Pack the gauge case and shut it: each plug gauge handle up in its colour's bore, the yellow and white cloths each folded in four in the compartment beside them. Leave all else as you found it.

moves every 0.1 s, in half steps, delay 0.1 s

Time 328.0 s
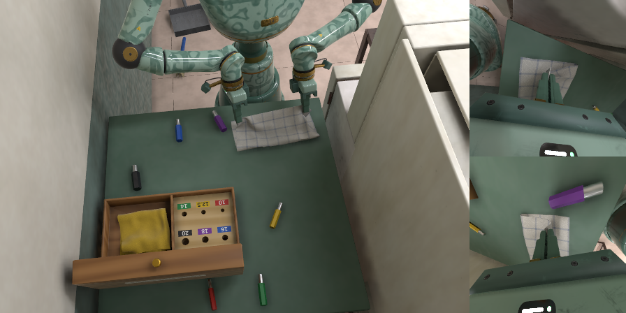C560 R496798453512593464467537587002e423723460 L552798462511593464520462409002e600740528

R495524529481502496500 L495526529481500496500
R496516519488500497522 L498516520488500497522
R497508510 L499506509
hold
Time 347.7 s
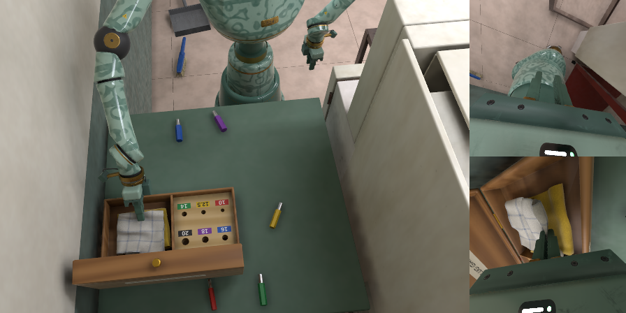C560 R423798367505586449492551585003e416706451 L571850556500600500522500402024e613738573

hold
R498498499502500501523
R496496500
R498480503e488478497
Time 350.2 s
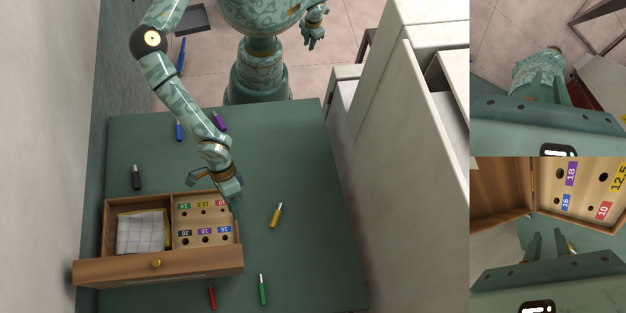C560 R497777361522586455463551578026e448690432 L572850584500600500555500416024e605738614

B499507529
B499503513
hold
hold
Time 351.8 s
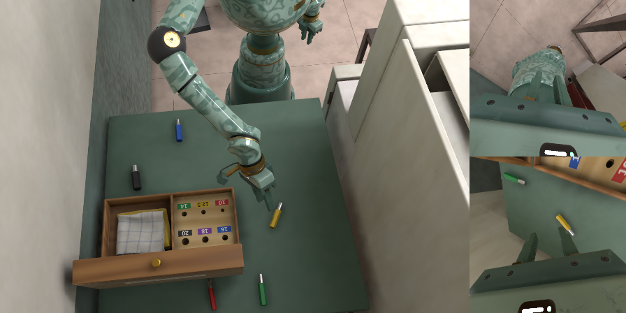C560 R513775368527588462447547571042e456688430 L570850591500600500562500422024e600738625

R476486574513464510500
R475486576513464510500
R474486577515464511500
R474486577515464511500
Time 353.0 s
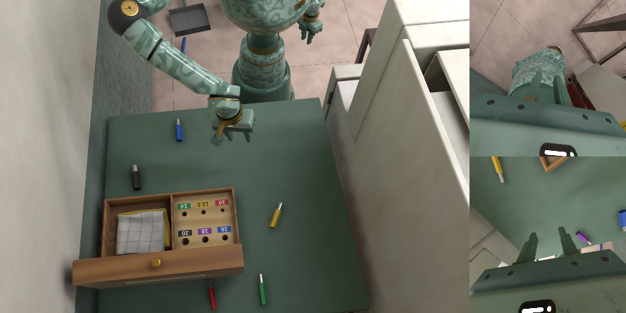C560 R496766416516598508403515517042e434676443 L570850591500600500562500422024e600738625

R470484575513464510500
R470484573513464510500
R470484573515464511500e487498511
R468484572514464512500
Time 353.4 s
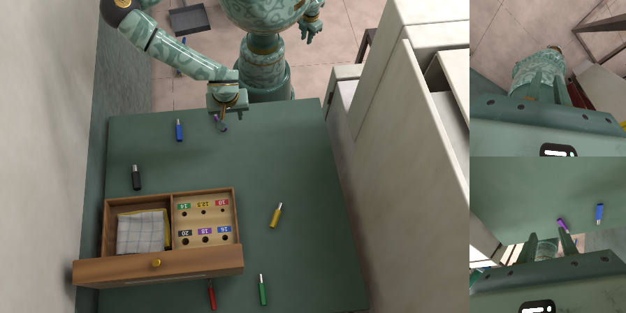C560 R490763432505598520401507491042e431674446 L570850591500600500562500422024e600738625

R470484573514464512500
R469484570513466510500
R473486563513470510500
R479488548509478508500
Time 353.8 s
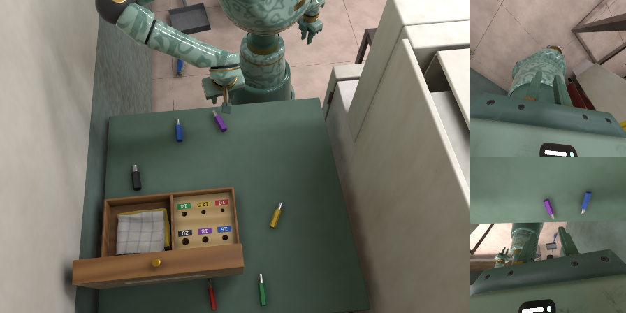C560 R484759448492596528406502467042e428672449 L570850591500600500562500422024e600738625

R487492530506484506500
R492496514
hold
hold
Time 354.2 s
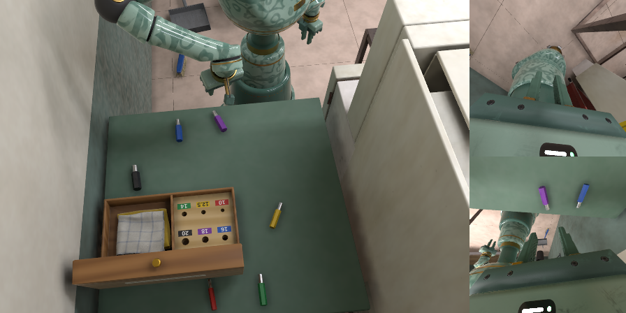C560 R481758453486594531409500458042e428672449 L570850591500600500562500422024e600738625

hold
R500504500 L500502500
R502514501e505506496 L500512500e491514508
R502526501e508512493 L499526502e485528514
R501538503e509520492 L496538502e486540513
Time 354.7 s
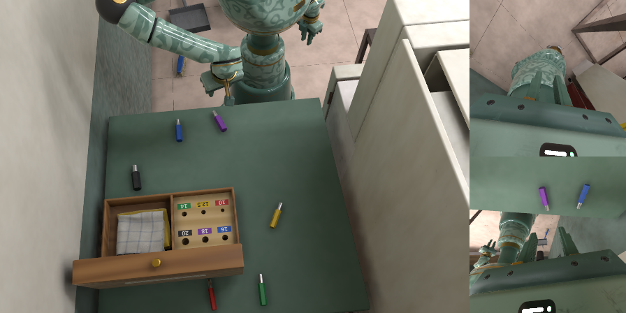C560 R482760453486594531409500458042e428672449 L570852591500600500562500422024e600739625

R500548500e512526491 L500548500e484546507
R500552500502500501500e513530489 L500552500e484548504
R500546500e509530492 L499546502e490544506
R500544500e507530495 L500542500e493542505
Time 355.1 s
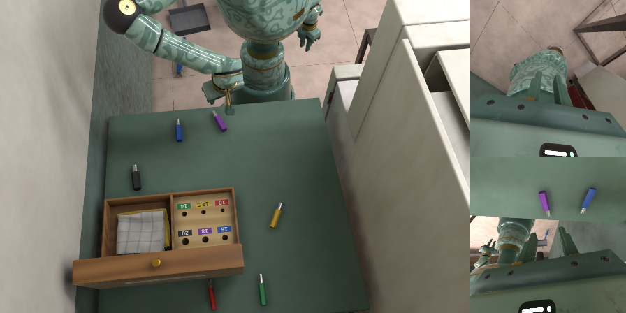C560 R482771453485594531409499458042e431678446 L570863592500600500562500422024e596748627

R500542500e506528497 L499540502e493542505
R500540500e506528497 L500540500500500500500e494542503
R499538502e506526497 L500538500e495540504
R501540503e507526495 L500540500e494540503
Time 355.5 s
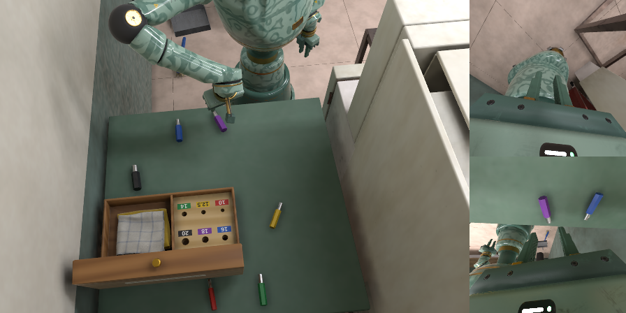C560 R481780453485594531409499458042e433685445 L570872592500600500562500422024e595757628

R500540500e510524494 L500540500e494540503
R500540500501502498500e510522494 L500540500e494540503
R500538500e513520494 L500538500e492538507
R499530502e514512496 L500530500e494536510
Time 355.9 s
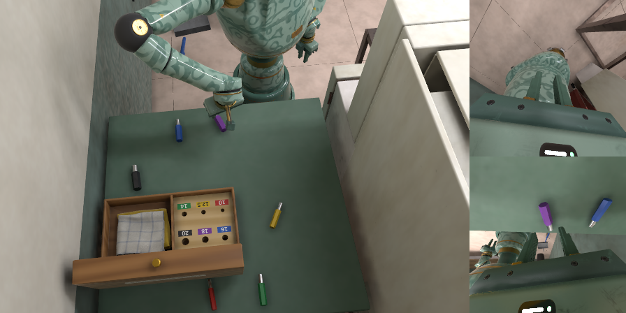C560 R481789453486594532409500458042e435690444 L570880592500600500563500422024e594766628

R499516502e513502498 L501518498e495524513
Re508494498 Le495510509
hold
hold
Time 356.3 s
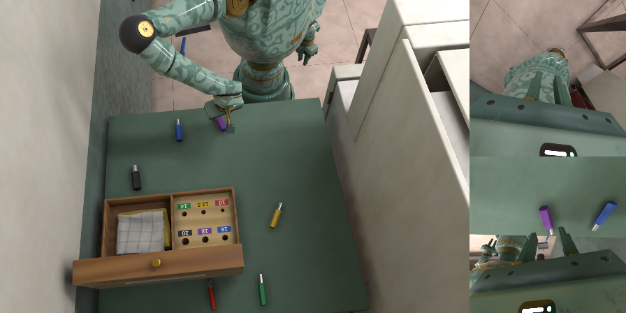C560 R482791453486594531409500458042e437691443 L570884591500600500562500422024e592772631

hold
hold
R503514495
R503528490498498499500
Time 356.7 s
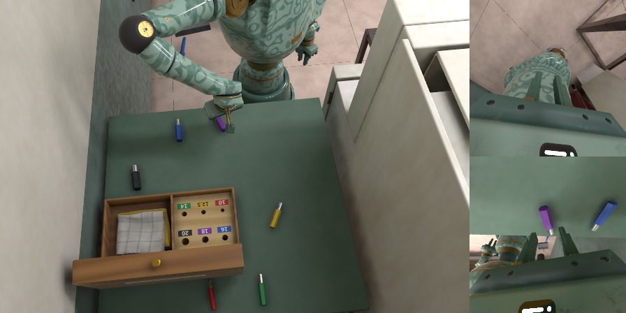C560 R482792453486594531409500458042e437691443 L570884591500600500563500422024e592771631

R504544489
R505554487
R505552491
R501540498
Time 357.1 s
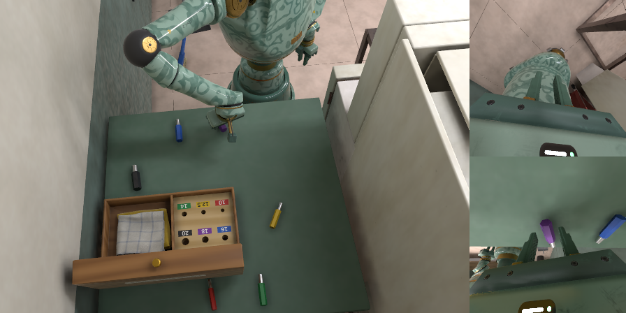C560 R482802451486594531410500457042e439699440 L570884591500600500563500422024e592771631

R499526502
R500514500
hold
R501502498500500500460
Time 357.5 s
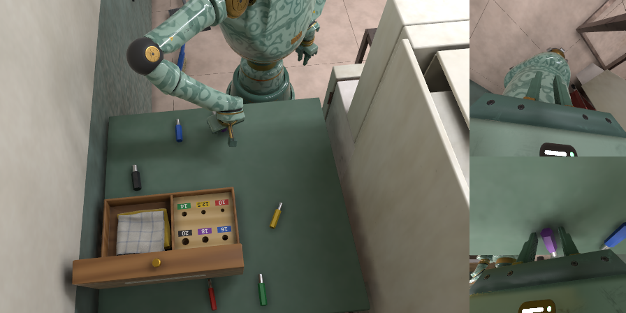C560 R482807451485594531410500457042e439705438 L570884591500600500563500422024e592771631

R501502498500500500460
R503502502500500500470
R502502501
R502500501
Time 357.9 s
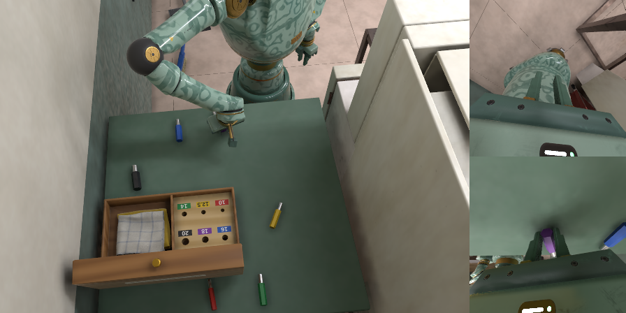C560 R482807450485594531410499457023e440705438 L570884591500600500563500422024e592772630

R502492501498500499500
R500478500497500498500
R499450497490502497500
R501426494484504495500
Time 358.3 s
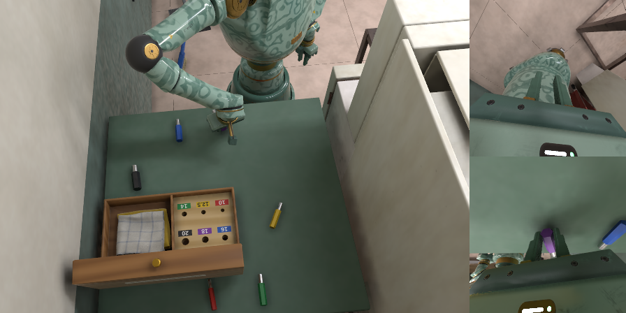C560 R483804450486595529410499457023e439703439 L570884591500600500563500422024e592772631

R498420483476504493500
R497430466468506491500
R493454445464506491500
R489476427464508491500e483468537
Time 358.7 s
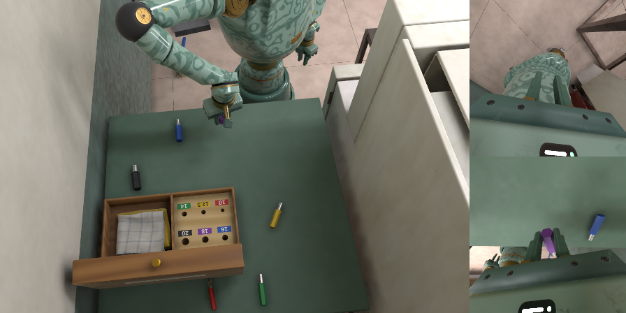C560 R482788445492599509408496461023e437684446 L570884591500600500563500422024e592772631

R488486417464508491500e480486530
R487486414462506490500
R488486417462506490500
R488486417462508490500
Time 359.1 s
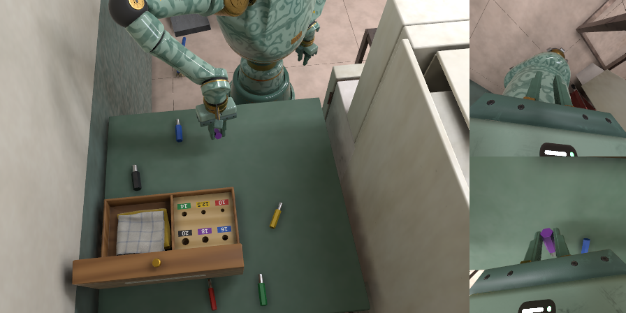C560 R480785427499598482406493467023e433679453 L570884591500600500563500422024e592771630

R487486414462508490500
R487486414462508490500e477526517
R487484414460508489500
R487482414460508489500
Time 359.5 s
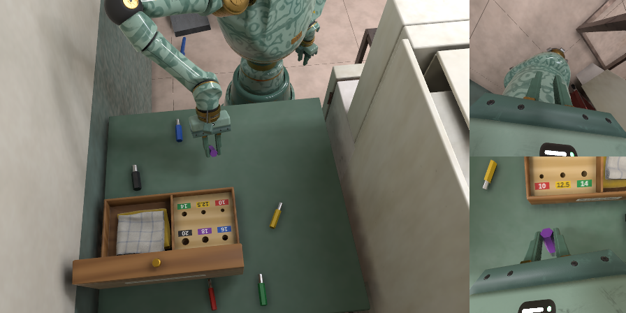C560 R477782409505589455403493475023e429682457 L570884591500600500563500422024e592771630

R488482417461506491500
R488482417461506491500
R486482416462508490500e487548499
R486480416462508490500e489550496
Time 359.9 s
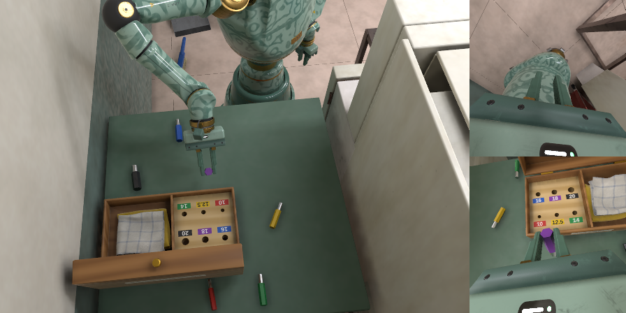C560 R474778391508573432402494482023e426689458 L570884591500600500563500422024e592771630

R488478417460508489500e493548492
R487478419459508490500e503548483
R488480421462506490500e508544479
R489484422466506492500e514538471
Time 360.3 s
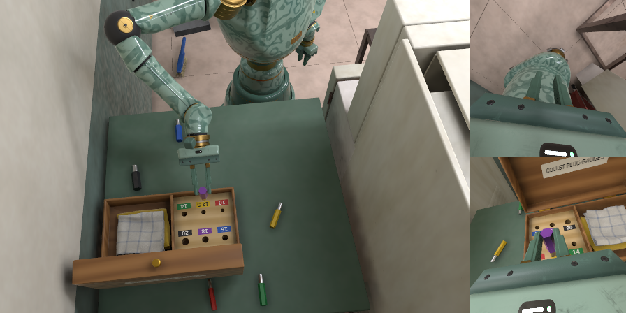C560 R471774373509550414401497489023e424699457 L570884591500600500563500422024e592771630

R492498431473506494500e519534467
R497512441481504496500
R501524450
R503532458496500500500
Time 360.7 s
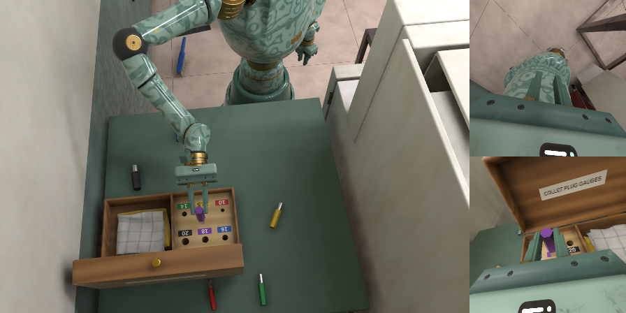C560 R469775359508535406400500492023e428707450 L570884591500600500563500422024e592771630

R503526471
R503516483
R502508492
hold
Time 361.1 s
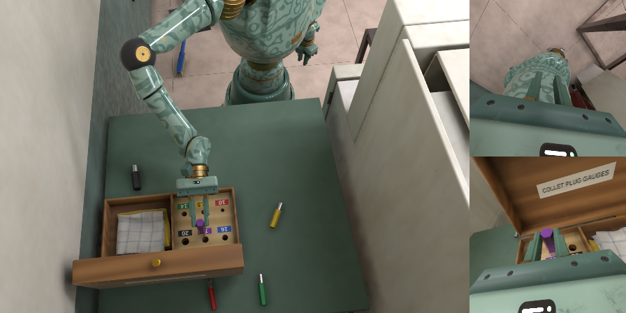C560 R469781353508534406400500492023e433710444 L570884591500600500563500422024e592771630

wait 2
R501500498
R503502495502500501500
R504504493
R504504493502500501500
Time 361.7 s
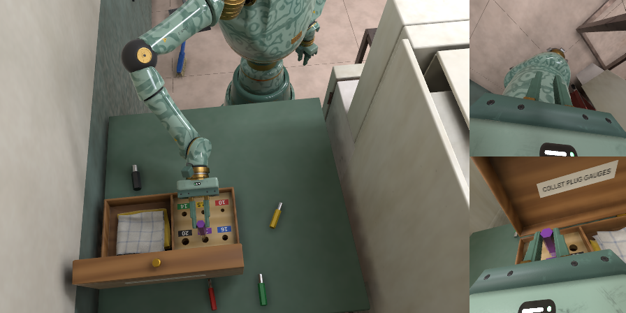C560 R470781353508534406400499492023e434711443 L570884591500600500563500422024e592771630

R504506493
R505506491502500501500
R504506493
R502504497
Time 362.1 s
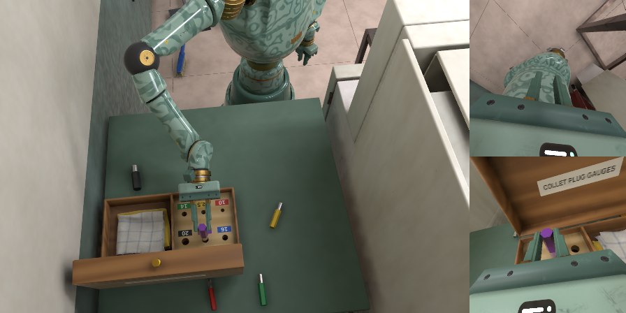C560 R471783351507535407400499492023e436712441 L570884591500600500563500422024e592771630

R500504500
R500504500
R500506500
R500508500
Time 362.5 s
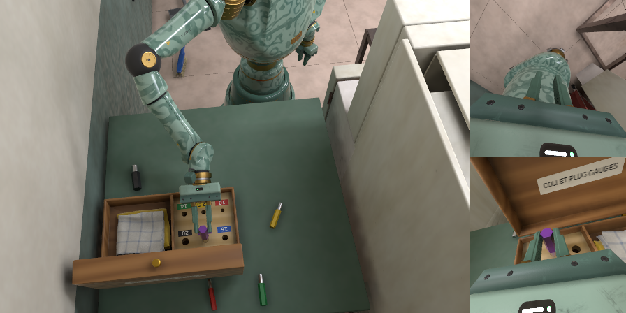C560 R471784350507535407400499492023e437712440 L570884591500600500563500422024e592771630

R500508500
R499508502
R499508502
R500508500
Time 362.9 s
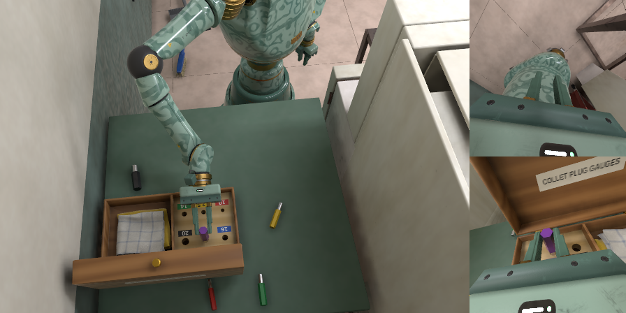C560 R471786350507536407400499492023e438713439 L570884591500600500563500422024e592771630

R502508501
R502508501
R499508502
hold
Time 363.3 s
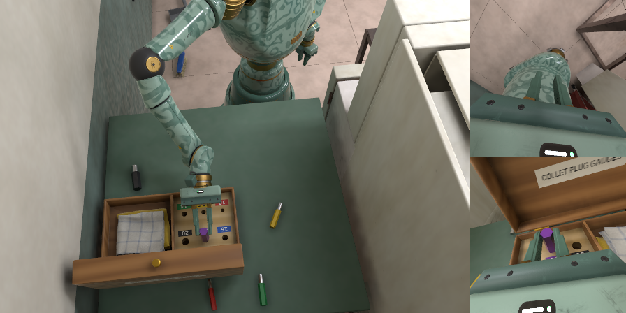C560 R471788350507536407400499492023e439714438 L570884591500600500563500422024e592771630

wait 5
R499498502
hold
hold
R499500502500500500513
hold
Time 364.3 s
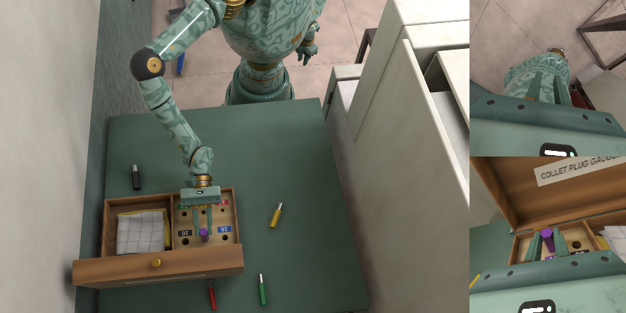C560 R471789350507536407400499492023e439714438 L570884591500600500563500422024e592771630

hold
hold
hold
hold
hold
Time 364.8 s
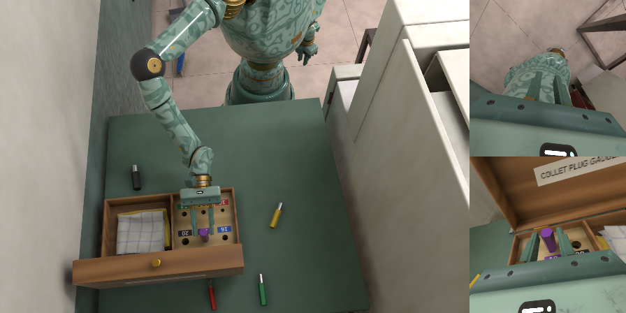C560 R471789350507535407400499492036e439714438 L570884591500600500563500422024e592771630

hold
R501494503
R499486506
R496472514
R498452524
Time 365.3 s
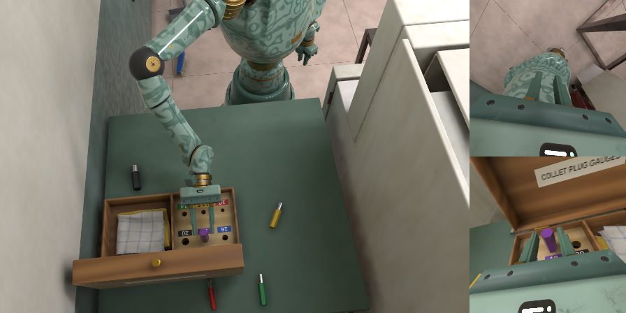C560 R471787351507536407400499492036e438713439 L570884591500600500563500422024e592771630

R497440533504500500503
R497442542511500502500
R499458555519498504500
R501484565528498504500
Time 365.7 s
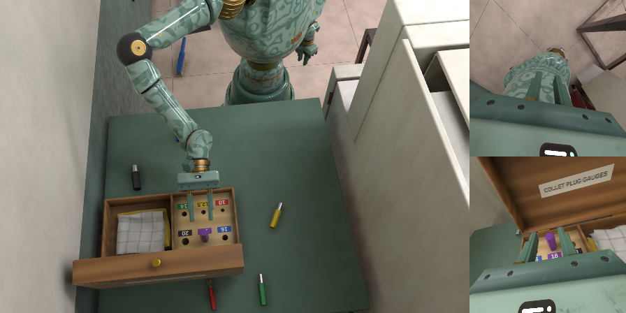C560 R470776358507539408400499492039e430707448 L570884591500600500563500422024e592771630

R502504573535500504500e476466537
R503514578539498504500
R504516581540498502500
R503514583542498503500
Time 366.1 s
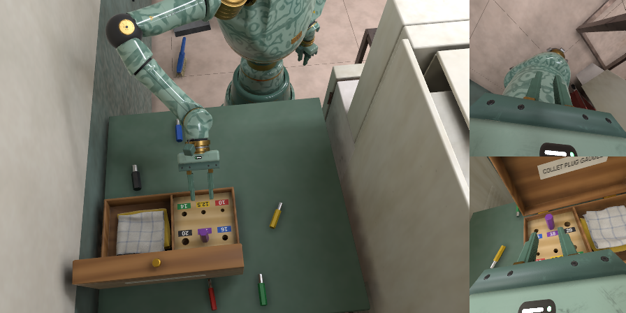C560 R471775375506562422400498490039e424697457 L570884591500600500563500422024e592771630

R503514583541498505500
R505514584541500505500
R501516582541500505500
R495516580541498505500
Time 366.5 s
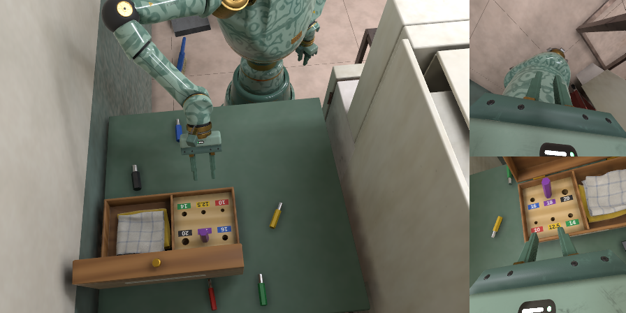C560 R472777391505580440401498490039e425689459 L570884591500600500563500422024e592771630

R486518580542498503500e513458505
R471522578542500503500e513462505
R462524575542500503500e517464503
R455526574542500503500e516472500
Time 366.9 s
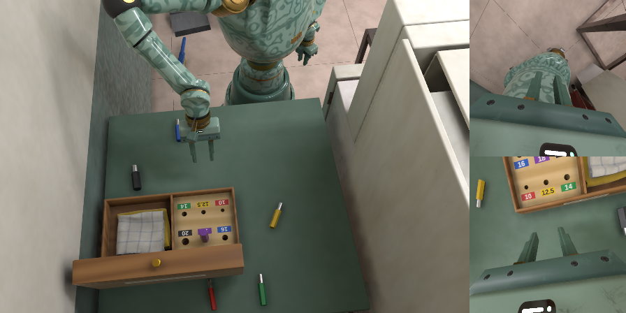C560 R469780407503594466401498488039e428680460 L570884591500600500563500422024e592771630

R452526572541500505500e513482498
R450524571541498505500e507492495
R450524571542498503500e503500495
R452522572542500503500e500508493
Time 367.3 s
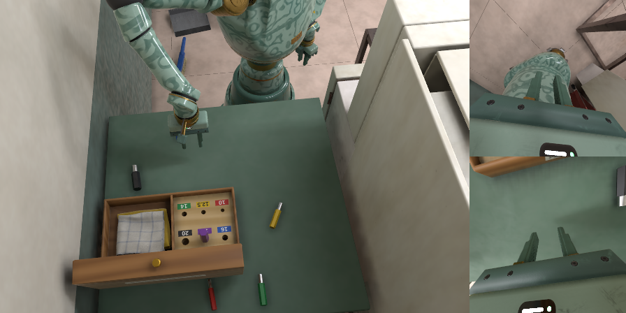C560 R459786423500600494401499487039e431675460 L570884591500600500563500422024e592771630

R453520570541500505500
R453518565538498506500
R461516556532498505500
R473512540524500502500
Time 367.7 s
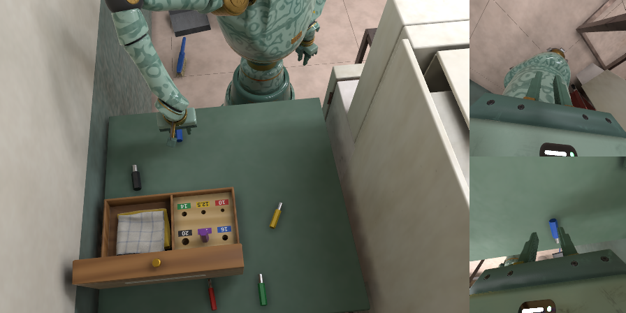C560 R449790437497597523401500487039e430677459 L570884591500600500563500422024e592771630

R484506523513500501500
R494502510506500501500
hold
hold
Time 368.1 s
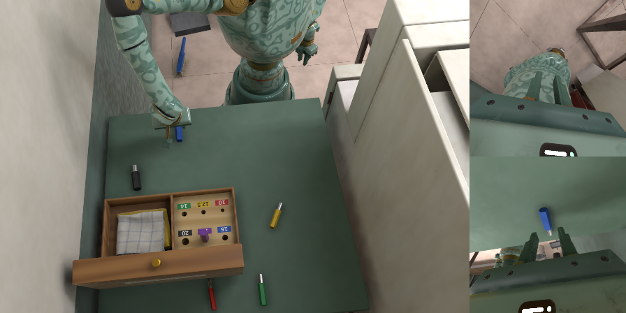C560 R445792443496594534401501487039e430679457 L570884591500600500563500422024e592771630

hold
hold
R498500499
hold
hold
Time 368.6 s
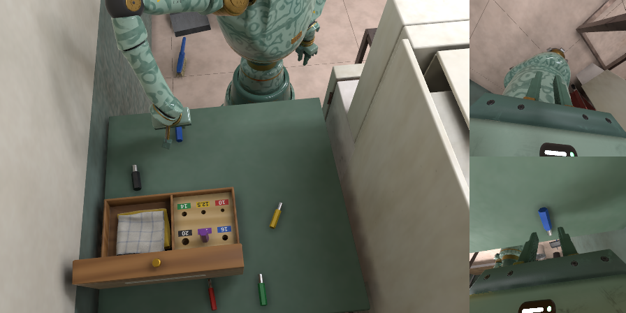C560 R445792443496594534401500487039e431679457 L570884591500600500563500422024e592771630

hold
R503522495
R506544490
R506558490497502501500
R504560493
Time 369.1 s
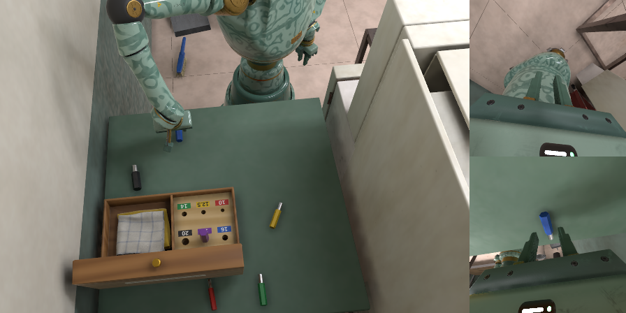C560 R446796442496594535401500487039e431683454 L570884591500600500563500422024e592771630

R502544497
R500524500500500500500
R500510500
hold
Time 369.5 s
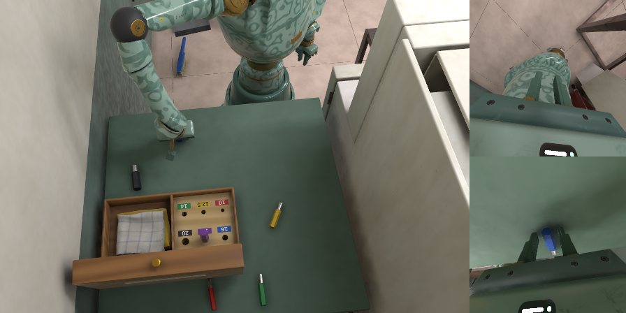C560 R446806441496594534401500487039e432690449 L570884591500600500563500422024e592771630

R500502500500500500461
hold
hold
hold
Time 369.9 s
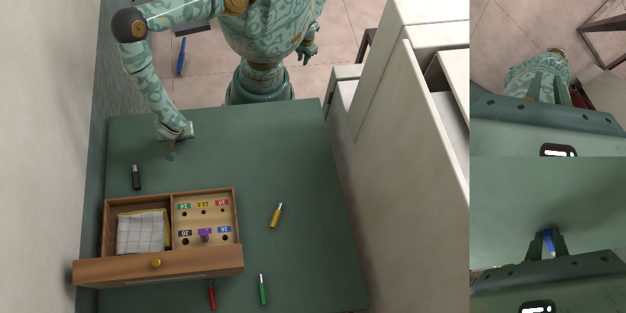C560 R446806441495594534401499488021e432690449 L570884591500600500562500422024e592771630

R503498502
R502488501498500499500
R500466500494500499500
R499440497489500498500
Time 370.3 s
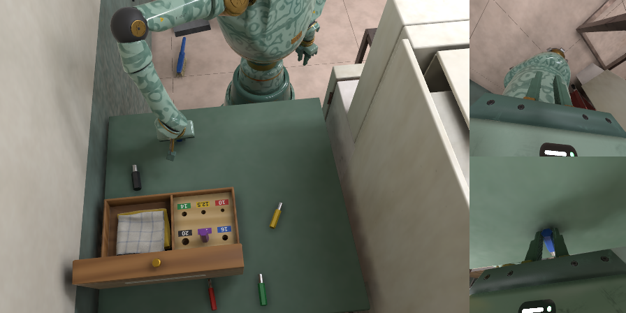C560 R446806441495594534401500487021e432690449 L570884591500600500563500422024e592771630

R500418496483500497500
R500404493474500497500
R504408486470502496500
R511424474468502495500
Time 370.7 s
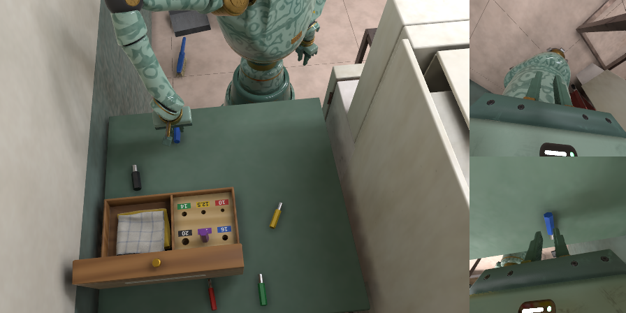C560 R446789440497598520401499487014e430674462 L570884591500600500563500422024e592771630

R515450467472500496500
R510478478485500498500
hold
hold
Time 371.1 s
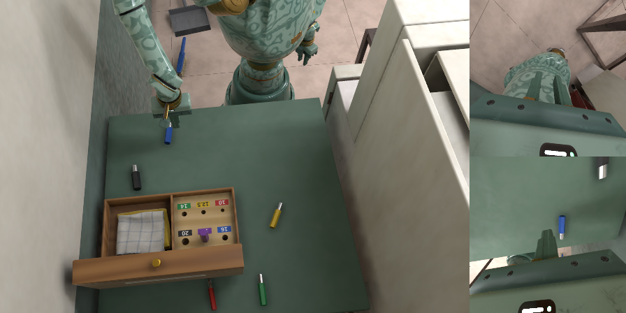C560 R449778434499600501401499488000e430666473 L570884591500600500563500422024e592771630

R499500502500500500539
R494506503504502500500
R488516505512506500500
R477530508521510500500
